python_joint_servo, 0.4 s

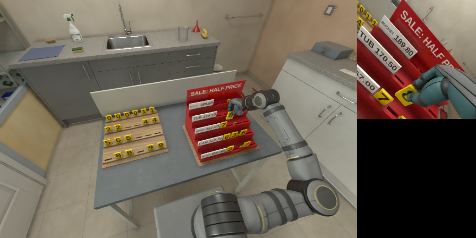R joints 103 90 113 104 -86 70 2, 443 -270 209, 10 0 -100, 100 0 10, 2, tips 12 32 105, 18 47 106, 3 46 106. Torso joints 509. Base. Head -17 46. Camera 16 135 703, 67 -20 -72, -28 -96 0
arm.servo_j([1.793, 1.579, 1.979, 1.818, -1.502, 1.227, 0.043])
arm.gripper.move(0.002)
arm.move_thumb(0.012, 0.032, 0.105)
arm.move_index(0.018, 0.047, 0.106)
arm.move_middle(0.003, 0.046, 0.106)
torso.move(0.509)
base.move(0.000, 0.000, 0.000)
head.move(-0.288, 0.799)

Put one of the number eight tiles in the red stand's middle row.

arm.servo_j([1.826, 1.627, 1.909, 1.813, -1.532, 1.174, -0.019])
arm.gripper.move(0.000)
arm.move_thumb(0.012, 0.038, 0.103)
arm.move_index(0.018, 0.043, 0.104)
arm.move_middle(0.003, 0.044, 0.105)
head.move(-0.290, 0.799)
